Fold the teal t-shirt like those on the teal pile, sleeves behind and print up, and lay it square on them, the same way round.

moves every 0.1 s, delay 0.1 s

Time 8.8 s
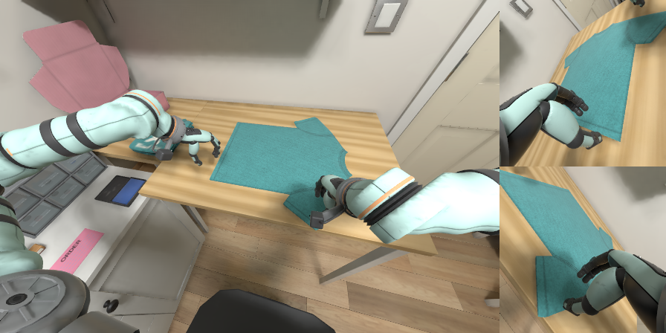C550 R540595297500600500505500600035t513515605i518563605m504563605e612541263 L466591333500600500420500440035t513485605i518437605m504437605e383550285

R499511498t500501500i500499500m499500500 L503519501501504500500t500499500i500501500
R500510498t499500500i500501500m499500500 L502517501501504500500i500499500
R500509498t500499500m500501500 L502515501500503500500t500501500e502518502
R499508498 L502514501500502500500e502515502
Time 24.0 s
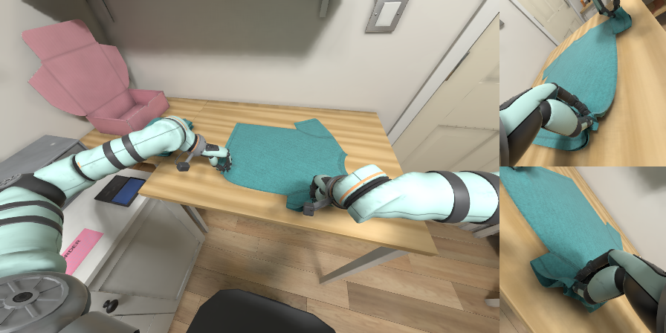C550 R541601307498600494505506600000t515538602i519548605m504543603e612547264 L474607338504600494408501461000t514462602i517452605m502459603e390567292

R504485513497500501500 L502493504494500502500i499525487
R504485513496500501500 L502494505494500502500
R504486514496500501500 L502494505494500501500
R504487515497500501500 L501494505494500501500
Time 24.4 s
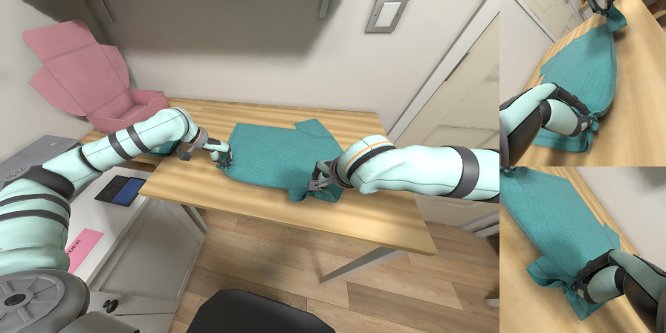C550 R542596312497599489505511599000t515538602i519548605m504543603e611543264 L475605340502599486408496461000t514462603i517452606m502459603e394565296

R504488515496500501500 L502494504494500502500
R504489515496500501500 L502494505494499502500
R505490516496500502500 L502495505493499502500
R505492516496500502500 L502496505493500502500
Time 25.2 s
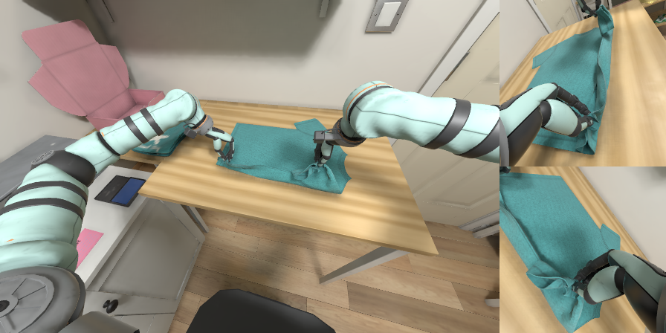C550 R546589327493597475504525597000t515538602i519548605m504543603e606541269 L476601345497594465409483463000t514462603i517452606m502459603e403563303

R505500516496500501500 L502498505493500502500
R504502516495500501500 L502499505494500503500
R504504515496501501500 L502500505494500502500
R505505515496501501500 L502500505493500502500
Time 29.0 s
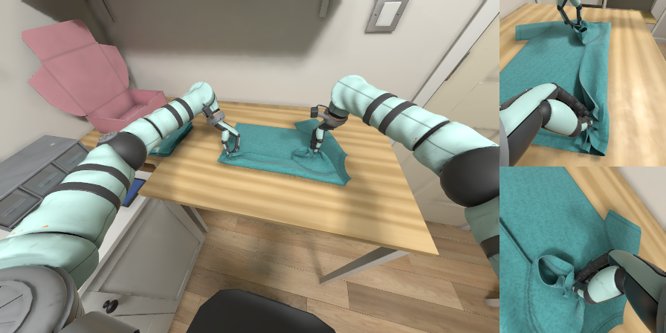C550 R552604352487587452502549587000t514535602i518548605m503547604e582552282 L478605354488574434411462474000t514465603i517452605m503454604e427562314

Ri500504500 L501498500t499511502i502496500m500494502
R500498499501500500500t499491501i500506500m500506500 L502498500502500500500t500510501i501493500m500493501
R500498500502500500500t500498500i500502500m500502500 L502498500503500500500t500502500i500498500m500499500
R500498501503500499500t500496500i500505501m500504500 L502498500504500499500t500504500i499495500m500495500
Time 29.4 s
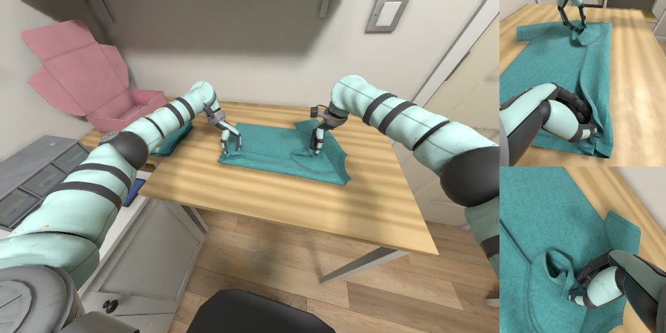C550 R552603353487587453502547588018t512524605i518554605m503555605e583552282 L479605355488575435411463473018t513476605i518446605m503446606e428562314

R500498501504500499500t500498500i500502500m500502500 L502498500505500499500t500501500i499499500m500498500
R500498501504500499500t500495500i500505500m500505500 L502498501505500499500t500506500i500494500m500494500
R501498501504500499500t500498500i500501500m500501500 L502498501504500499500t500502500i500498500m500499500
R502498503505500499500t500496500i500504500m500503500 L501498502505500498500t500504500i500496500m500496500
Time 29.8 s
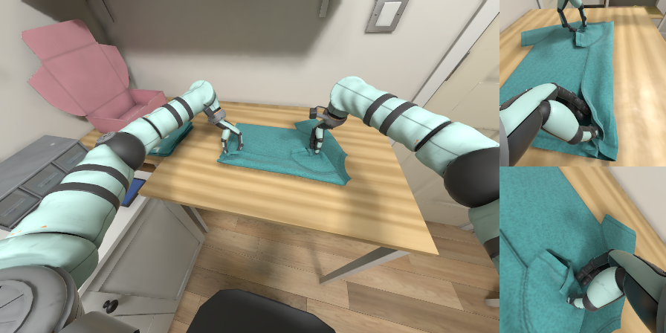C550 R552603354489590458503542591026t512520605i518558605m503559605e584552282 L479605356489580441411466470026t513480605i518442605m503441605e426562313

R502498504505500499500t500498500i500502500 L501497503506500498500t500501500i500499500m500499500
R502498505506500499500t500497500i500503500m500503500 L501497504506500499500t500503500i500497500m500497500
R502498506507500498500 L501498505507500498500t500502500i500499500m500499500
R502498507507500498500i500502500 L502498506508500498500t500503500i500498500m500498500
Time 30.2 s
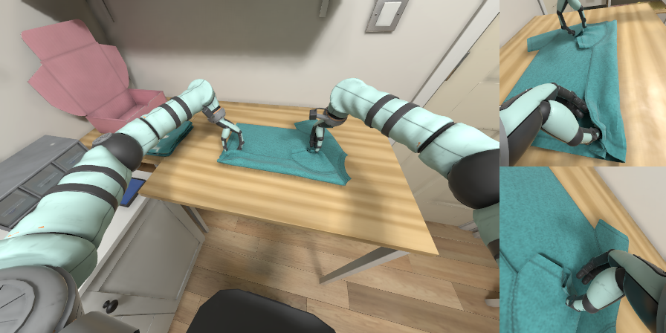C550 R553603358491594467503534594031t512518605i518561605m503561605e585552281 L480605359492585449410472468030t513482605i518439605m503439606e424563313

R502498507508500498500t500498500m500501500 L501497507508500498500
R502499508508500498500m500501500 L501498507508500498500i500498500m500498500
R503499508508500498500i500501500m500501500 L501498507508500498500t500501500
R503498508508500498500m500501500 L501497507509500497500
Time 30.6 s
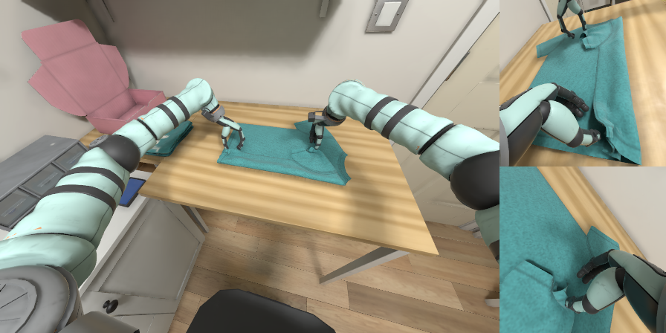C550 R554603363494597478504522597034t512516605i518563605m503563605e586553281 L480605363495591459409479465034t512484605i518437605m503437606e423563312

R503498508507500498500t501499500i500501500m500501500 L501497507509500497500t500501500i500499500m500499500
R502498506507500498500 L501497506508500498500
R502497505506500499500 L500496506508499498500
R502494505506501499500 L501494505508498499500
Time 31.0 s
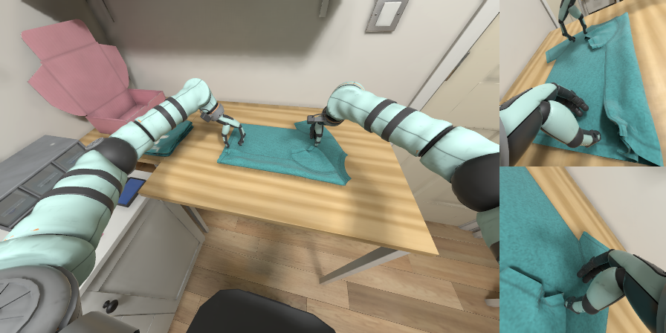C550 R555603367497599488505512599035t513515605i518563605m503564605e587553281 L481604367498596472409487462035t512485605i518437605m503436606e420564311

R502491505506502499500 L501492505509496499500
R502489505505502499500 L501489505509495500500
R502486504505502499500 L500486505509494500500
R502484504505502499500 L500484505509492500500
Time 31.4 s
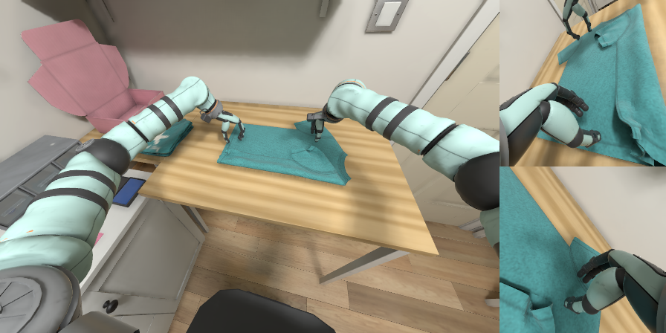C550 R556599370498600496508504600036t513515605i518563605m503564605e587552280 L481600371500599485412493454036t512485605i518437605m503436606e416563310

R501483504505502499500 L501482504509491501500
R501481503505503499500 L501481504509491501500
R502482502504503499500 L501482504509491501500
R502489501 L500489502
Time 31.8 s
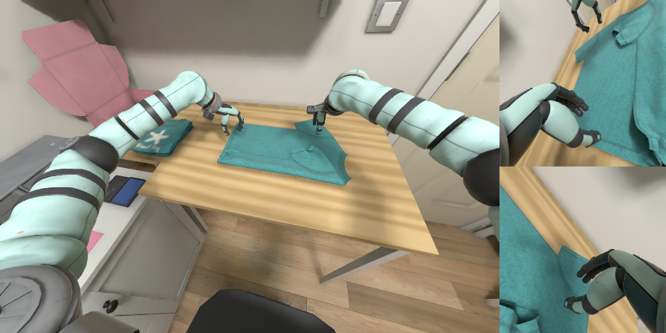C550 R556592372500600503512497599036t513515605i518563605m503564605e587548281 L481593374500600499419499441036t512485605i518437605m503436606e412560309

L501495500502498500500
R500498499 L501498499
L500499498500500500500
L500498498 B501500500
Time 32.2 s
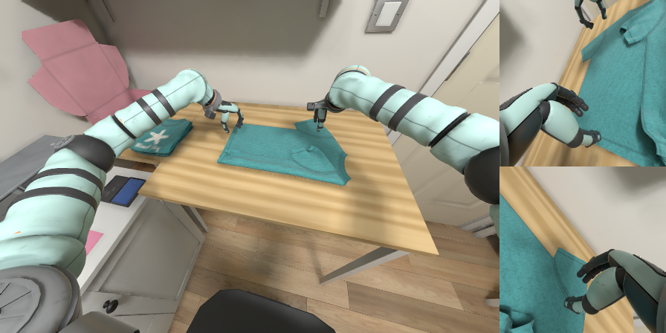C550 R556591373500600503512497599036t513515605i518563605m503564605e587548281 L481592374500600500420500440036t512485605i518437605m503436606e412559308

B508503500
B521508500
B533512499
B540514499
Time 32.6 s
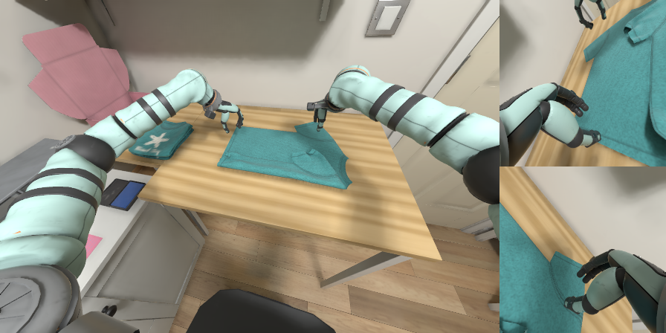C549 R557591374500600504512496599036t513515605i518563605m503564605e586549284 L481592375500600501420500440036t512485605i518437605m503436606e412560312

B542515500
B538514500
B528510500
B514505500
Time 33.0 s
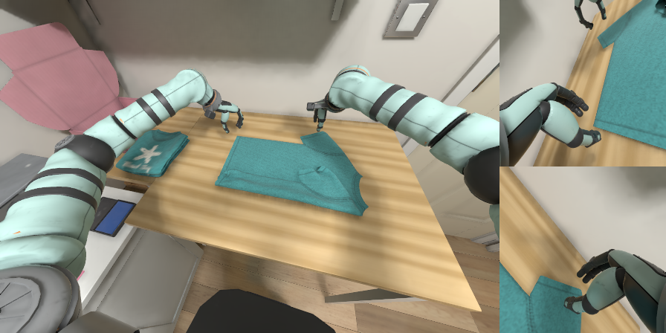C550 R556591372500600503512497599036t513515605i518563605m503564605e588547277 L481593373500600499420500440036t512485605i518437605m503436606e412559305

hold
hold
hold
hold
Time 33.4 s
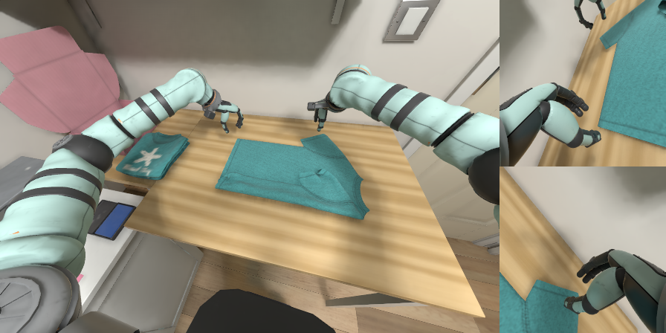C550 R556590373500600504512496599036t513515605i518563605m503564605e587548282 L481592374500600501420500440036t512485605i518437605m503436606e411559310

hold
hold
hold
hold
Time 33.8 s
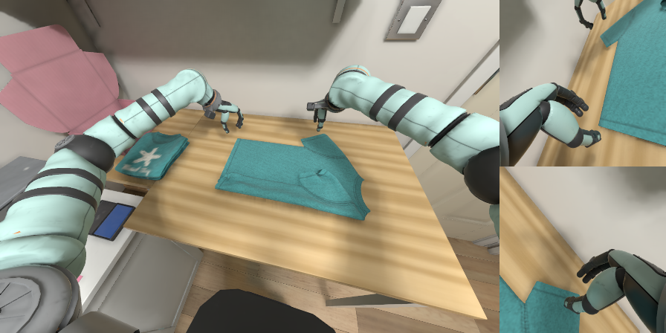C550 R556591373500600503512497599036t513515605i518563605m503564605e587548281 L481592374500600500420500440036t512485605i518437605m503436606e412559308

hold
R501500499500501500500 L501500499500496500500i500501500m500501500
R502501499500502500500 L502501499500493500500
R503501499500502500500 L502500499501491500500
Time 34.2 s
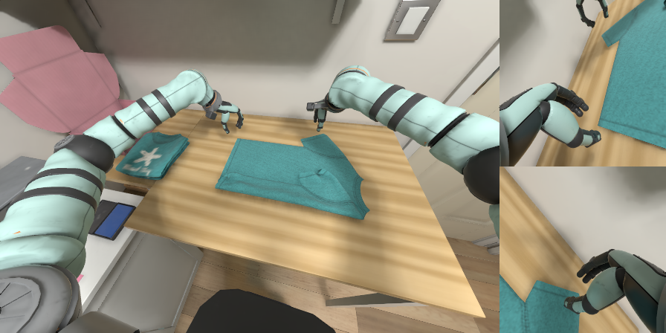C550 R557591373500600503513497599036t513515605i518563605m503564605e587548281 L481593374500600500424500436035t512485605i518437605m503437606e411559308

R503501499500503500500 L501500498501489500500
R503502498501503500500 L502501498501488500500
R503502498501503500500 L502501498501487500500
R504502499500504500500 L502502498500486500500
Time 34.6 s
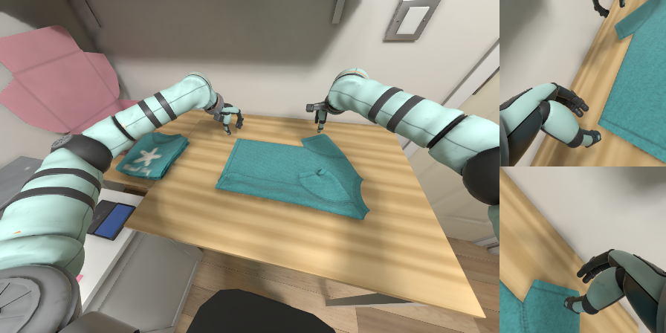C550 R558593373500600504518496598036t513515605i518563605m503564605e587549281 L482594374500600501437501422035t512485605i518437605m503437606e411558308

R504503500500504500500 L503502499500485500500
R504503500501503500500 L503502499501485500500
R504503499501504500500 L502502498501484500500
R504503499500504500500 L503502498501484500500
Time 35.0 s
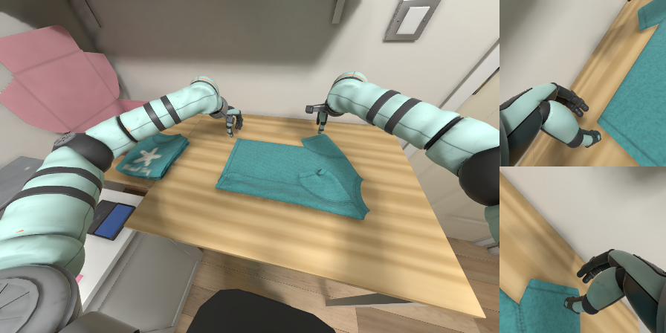C550 R560595374500600504525496597036t513515605i518563605m503564605e586550281 L483596374500600502460501408035t512485605i518437605m503437606e412558309

R504503499500504500500 L503502498501484500500
R504503499500505499500 L502502499501483500500
R504503499500505499500 L503503499501483500500i500499500m500499500
R504503499501504500500 L503503498501483500500
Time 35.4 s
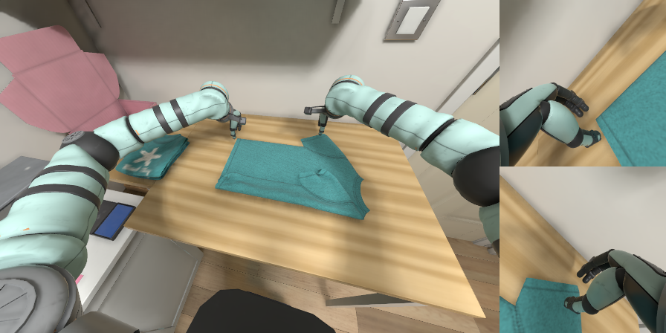C550 R562597374501600504531496595036t513515605i518563605m503564605e585550282 L484598374499600503485503401035t512485605i518437605m503437606e416558310

R504503499501504500500 L503502498501483500500
R505503499500504500500 L503502499501483500500
R504503499500504500500 L502502499501484500500
R503503499501504500500 L502502498501485500500
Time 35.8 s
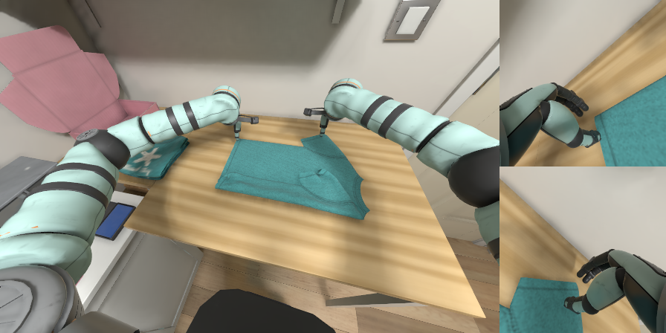C550 R563599375501600504537495593036t513515605i518563605m503564605e584551282 L485600374499600504511504401036t512485605i518437605m503436606e421559312

R504502499501504500500 L502502498501485500500
R504502499500503500500 L502502499501485500500
R503502499500503500500 L503502498500486500500
R503502499500503500500 L502501498500488500500
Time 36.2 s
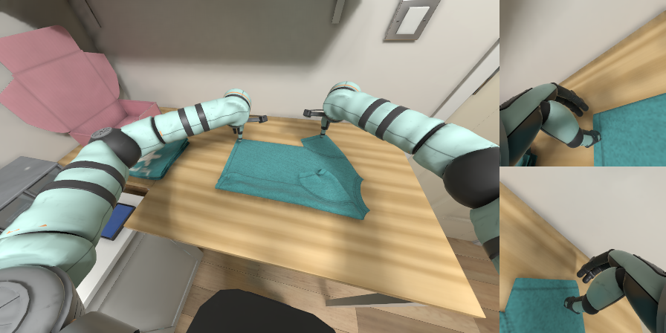C550 R565601375502600504541495591036t513515605i518563605m503564605e583552282 L485601374499600504530504405036t512485605i518437605m503436606e426560314

R503501499500503500500 L502501499501489500500
R502500498501503499500 L501501499501490501500
R501500498 L501500498501492501500
R501500498500501500500
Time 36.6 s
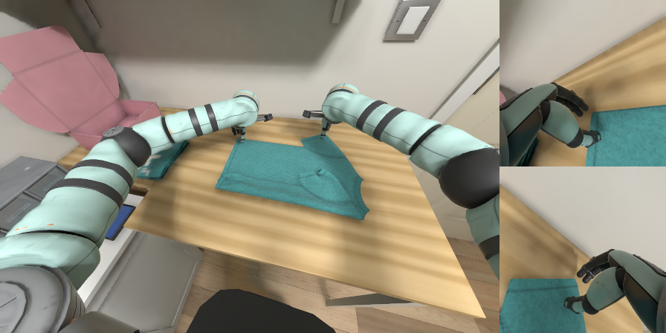C550 R566602375502600505545495589036t513515605i518563605m503564605e582553282 L486602374497600505545506411036t512485605i518437605m503436606e431560315

L500498498500499500500
hold
L500498499
L501499499
R500500498 L501501498
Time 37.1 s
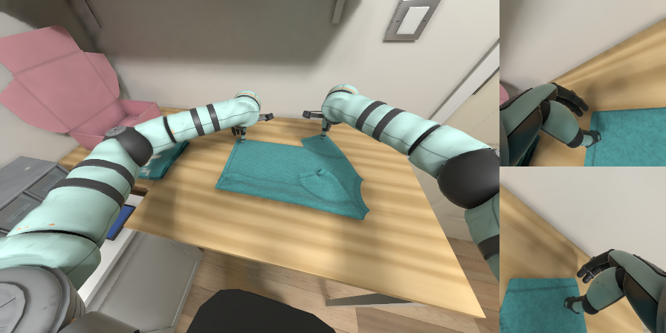C550 R566602375502600505545495589036t513515605i518563605m503564605e582553282 L486602374497600505545505411036t512485605i518437605m503436606e431560315

R500502498 L500503498499500500500
R500504498499500501500 L500504498
R500504497 L500504498500500499500
R499505497499500500500 L500505497499500499500
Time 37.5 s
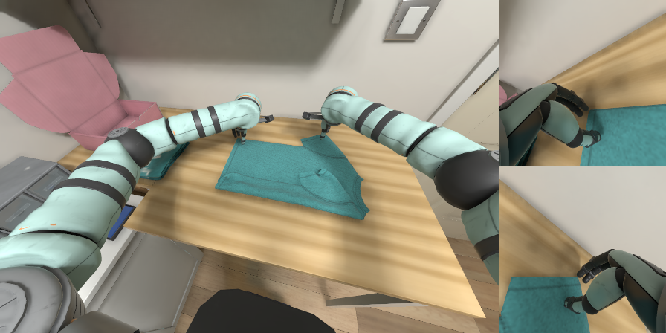C550 R565605375501600504545496589036t513515605i518563605m503564605e582554282 L486605374498600504545504411036t512485605i518437605m503436606e431561315

R499505497499500500500 L501505497
R500504497499500501500 L501504498
R500503498 L501503498
hold
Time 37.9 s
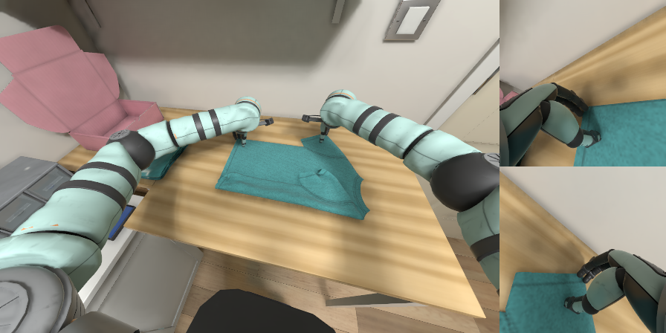C550 R565607375501600502545498589036t513515605i518563605m503564605e581556283 L487607373498600503545503411036t512485605i518437605m503436606e431562314

hold
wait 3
L500499499
R500500498 L500500499
R500501497 L500501498
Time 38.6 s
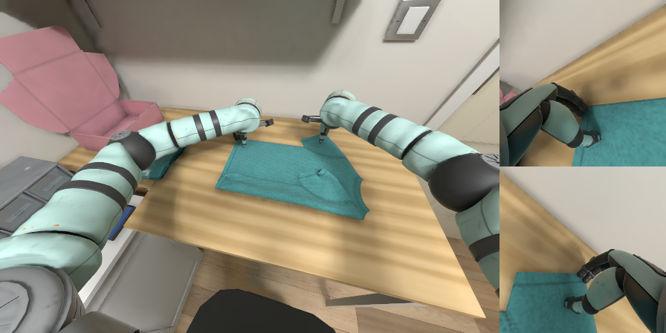C550 R565608375501600502545498589036t513515605i518563605m503564605e581556283 L487608373498600503545503411036t512485605i518437605m503436606e432563315

R500501498 L500502498
R500501498 L500503499
R500502498
hold
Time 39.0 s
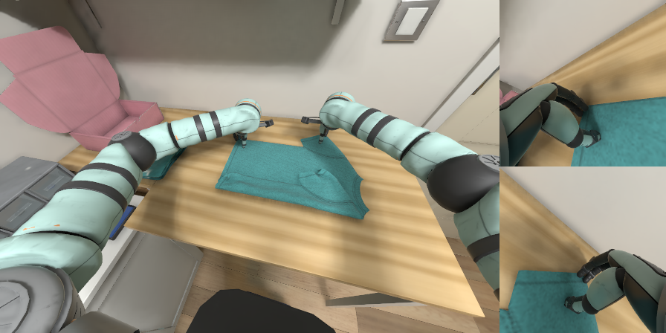C550 R565608375501600502545498589035t513516604i518564605m503564605e580556283 L487608374498600503545503411035t512484605i518437605m503436606e432563315

L500503499
R501503499t499498500 Lt501501500m500500499
L500503499500500500500
Lt501502500
Lt500502500m501500500
Rt499500500i500498500m500498500 Lt500499500i500502500m500502500
R500502499t500506499i500495499 L501503499t500496500i500503500m500501501
R500502498t501515497i499490498m500495498 L501503498t501486498i500509499m500503500
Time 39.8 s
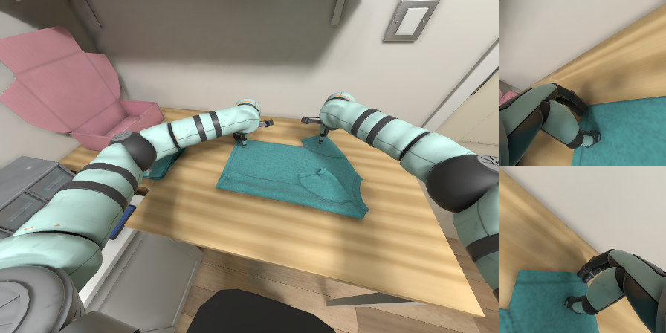C550 R565608375501600502545498589033t513517604i518562605m503562605e580557284 L487608374499600502545503411033t513484604i518438605m503437605e432563315

R500502497t502526493i499484496m500491498 L501502497t502474493i499516496m500508498
R500502497t503530489i499481494m500488497 L501502497t504467487i499521492m500512496
R499501497i500485495m501490498 L501502498t503475489i499517493m500511497
R499501496t501512495i500490497m500493499 L501501497t501488495i500510497m500506499
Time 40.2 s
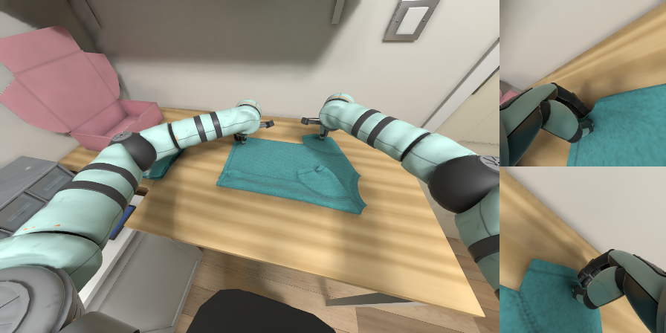C550 R565609374501600502545498589000t514538599i517549602m503551602e581556282 L487609372499600503545503411000t514462599i517451602m503448602e432563314

R499501496t501508497i500491498m500497500 L501500496t501490497i500510498m500503501
R499502496t501506498i499492498 L501501496t501490496i500511497m500503500
R499503496t501505499i500492499m500498501 L501503497t501490496m500504500
R499503496t500504499 L501503497t501491497i500510497
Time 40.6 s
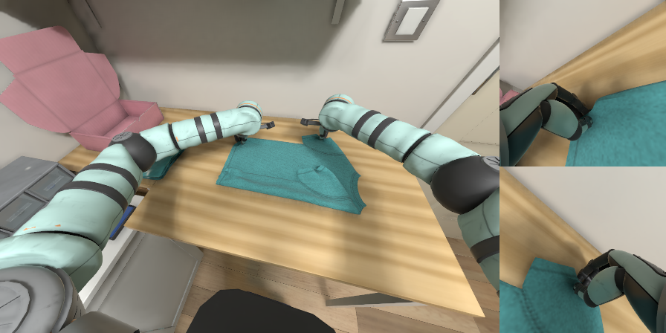C550 R564609374501600503545497589000t514538600i517549603m503548602e582557283 L487609372498600503545504411000t514462600i517451604m503449603e432564315

Rt501506498i500492498 L501503496t501492497
R499504497t501509497i499490497m500497499 L502504496t501488495i500513495m500505499
R499504496 L502504497t501484492i499516494m500507498
R499504496t501512495i499488496m500496499 L502504497t502481489i499518492m501508497
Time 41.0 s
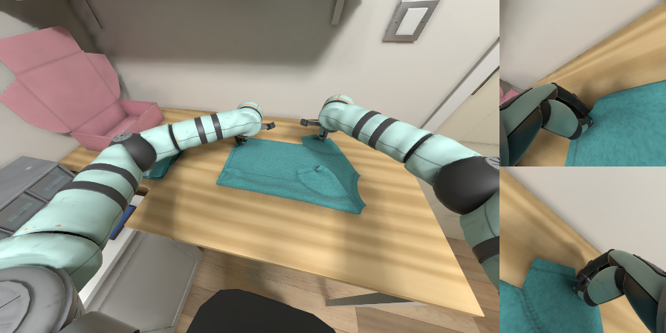C550 R564609373501600503545497589000t514538601i518548604m503547603e583557283 L488609372498600504546504411000t514462601i518451604m503450603e432564315

R500504497t503522488i499481491m501493497 L502504497t503478488i499520491m501508497
R500504497t503523486i499479490m501492496 L501504497t503477487i500521490m501508497
Rt503524486
L501503499t502476486i498522490m500509496
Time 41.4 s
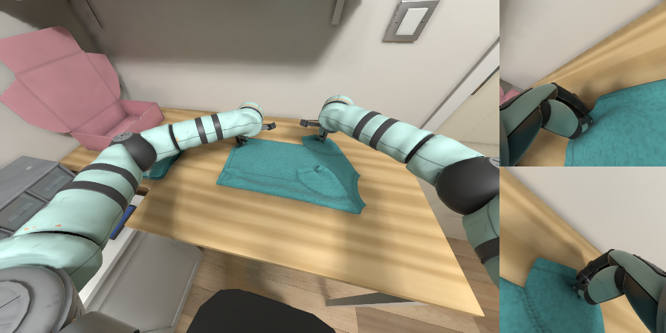C550 R564609373501600503545497589000t514539601i517548604m504545603e584557282 L488609371498600504545504411000t515462601i518451604m504452604e432564315

R500503498i499479489m500492496
Rt503524485
Ri499478489m500491496 L501504498i499523489m500509496
R500504499
L501503498i499523489
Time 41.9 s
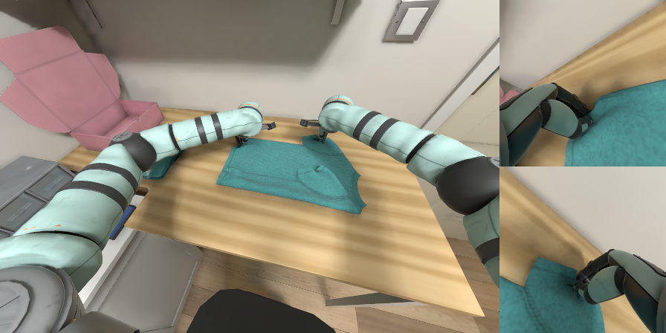C550 R564609373501600503545497589000t514539601i517548605m504545603e584556282 L488609371498600504545504411000t514463601i517451605m504453604e432564315

Rt503525485 Lt503475485
Lt503474485
Ri499478489 Lm500509495
hold
Li499524488
R500504498
R500503498
R500499495m500491496 L500502499500501499500
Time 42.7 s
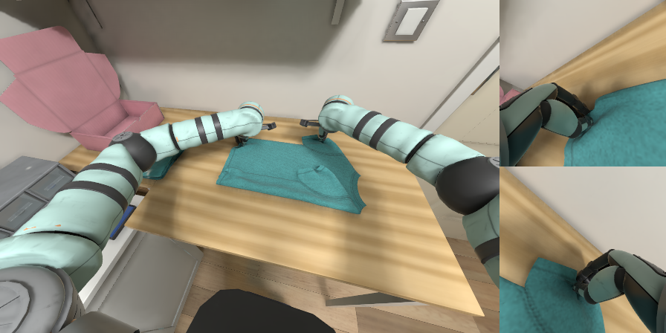C550 R564608373501600503545497589000t514539602i517548605m504545604e584557282 L488608371498600503545504411000t515462602i518451605m502454604e432564315

R499494492500499500500 L500500498501502499500
R498490491502498499500i499477488 L500498496501503500500m502508496
R497487489t504526484 L500496495502504500500
R497485487502499500500 L499494495503504499500
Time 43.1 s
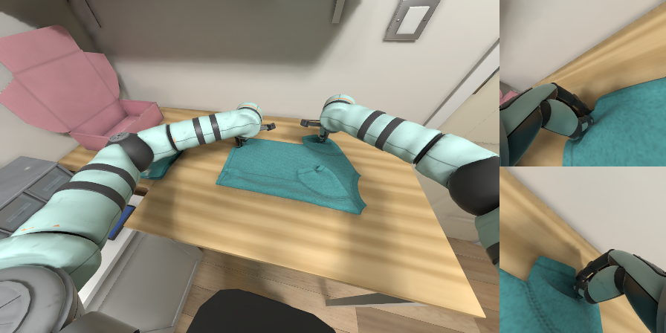C550 R563606369502600505544495590000t514539602i517548605m503541603e589554279 L488608369499600505542505410000t516462602i518451605m503455603e429563314

R497485487503498499500 L499493495503504499500
R497486486502498499500i499476488m501494496 L499494495503505500500
R497487486502498499500 L499494495503505500500
R497487486503498499500 L499494496503505499500
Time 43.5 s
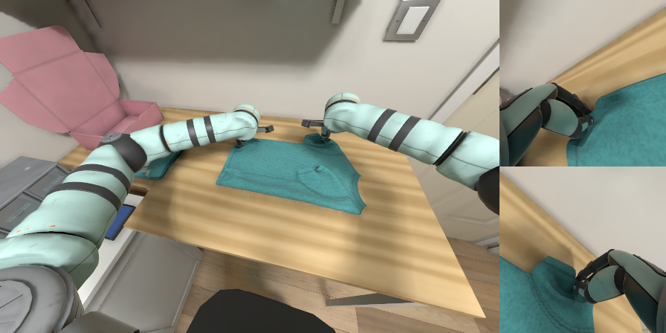C550 R562600364503600508541491591000t514539602i517548605m503541603e595551277 L488606368500599510536509407000t516462602i518451605m504456603e425563313

R496487485503498499500 L499494496503505499500
R496487484502497499500 L499494495504506499500
R496488483503497499500 L499495494504506499500
R496489483503498499500 L499495494504506500500
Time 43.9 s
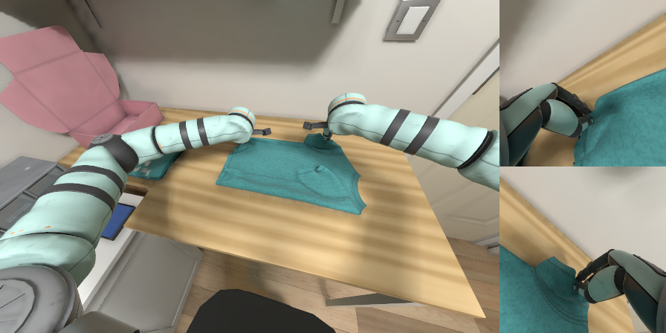C550 R560594357505599515537485592000t514539602i517547605m503540602e601549273 L487603366503599516527515405000t516462602i518451605m504456603e421563312

R496491483503498499500 L499495495504506500500
R495492483503497499500t504526484m501497499 L499496495504506499500
R495494483503497499500e508495494 L499496495504506499500
R496495482503497499500 L498497495504506499500
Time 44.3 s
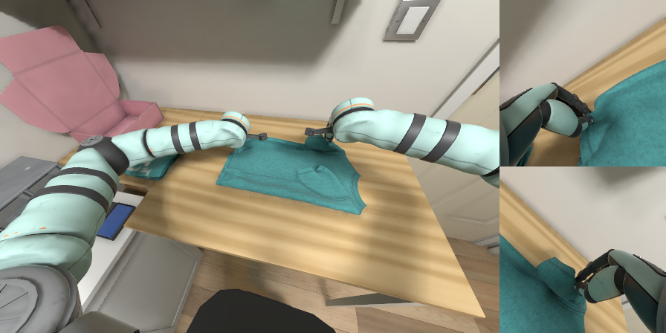C550 R558591351505598519533480592000t514540602i517548605m504538601e605547270 L487602365505598522519520404000t516462602i518451605m504456603e416563310

R496496482503497499500 L498498495504507499500
R496499482503498499500i498475487m500497498 L499498495505507499500
R495501482503498499500 L499498494505506499500
R496502483503497499500 L498499494504506500500
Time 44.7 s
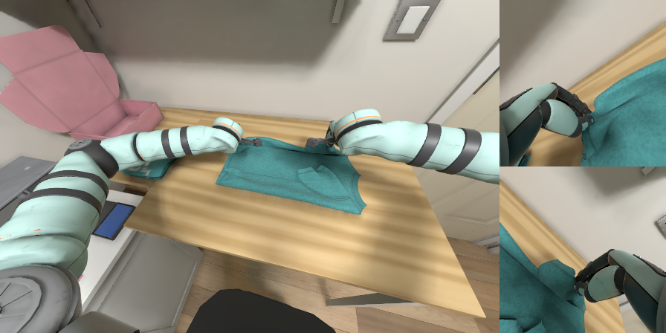C550 R556590343506597525529474592000t514540602i518548606m504538601e609546267 L486601363509596528509527404000t516462602i518451605m504456603e411563308

R496503483503497499500 L499500495504506500500
R496505483504498499500 L499501495504506499500
R496506484504498499500 L499500495504506499500t501474484
R496507485503497499500 L498500495504506499500
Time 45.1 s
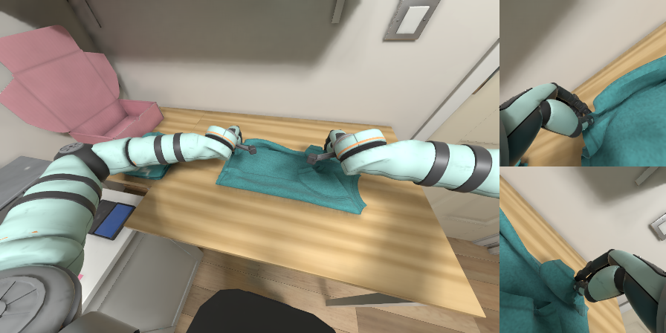C550 R554592336507595531525468592000t514540602i519547606m504537601e611549265 L486602362513594533501533406000t516462602i518451605m504456603e407563306

R496508485503497499500 L499501495504506499500
R496509485503498499500 L499501495504505499500
R497509486502498499500 L499502495503505500500
R497509486502498499500e501505498 L499502496503505500500
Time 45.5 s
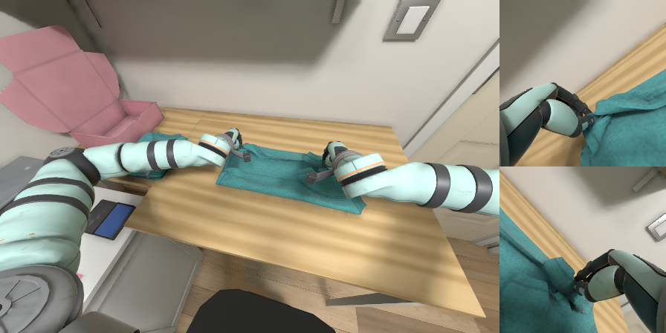C550 R552597329507593536520463591000t514540602i519547606m504537601e613553263 L485603360517591537492539408000t516462602i518451605m504456603e404564304

R497508487503498499500 L499501496503504499500
R497508489502498499500 L499501496503504499500
R497509490502499499500 L499502497502504500500
R498509491502499499500 L499502497502503500500
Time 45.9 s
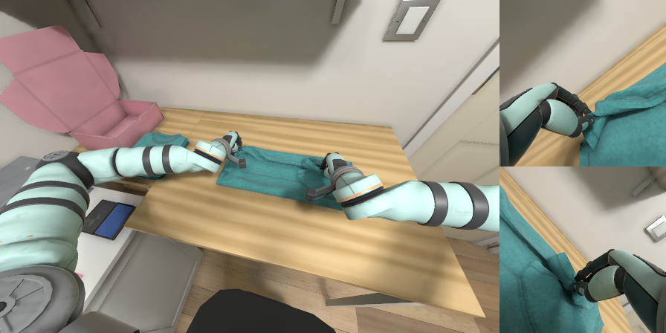C550 R551601325508591540517460590000t514541602i519547606m504537601e613556262 L485604359520590540486543411000t516462602i518451605m504456603e401565302

R498508492 L500501497502503500500
R499504494501499500500 L500500498
hold
R500499499500500500500
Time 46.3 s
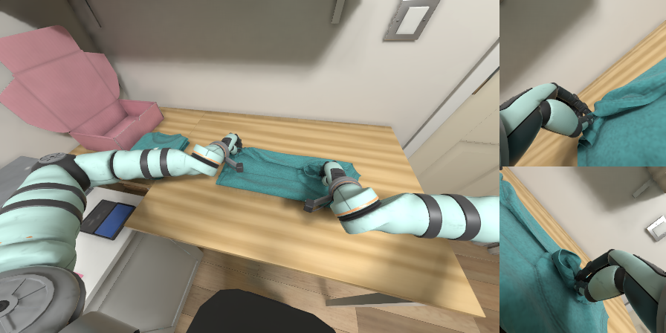C550 R551604323507591541516458589000t514541602i519547606m504537601e614559261 L485605358521589541484544412000t516462602i518451605m504456603e400565301

hold
R500498499
hold
hold
R500499500 L500498500
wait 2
